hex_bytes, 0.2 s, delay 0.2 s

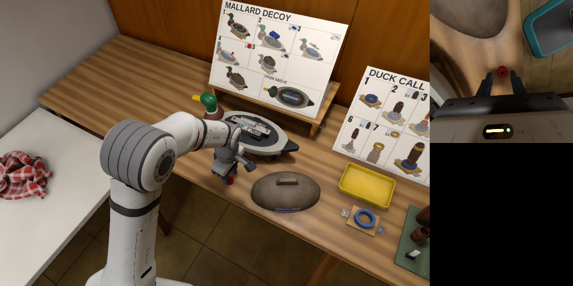R -29 862 500, 0 100 0, -60 0 -80, 38. Base. Camera 900, -7 80 59, 100 9 0

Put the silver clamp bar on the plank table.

7C66486AF8249997B1AF0800800800
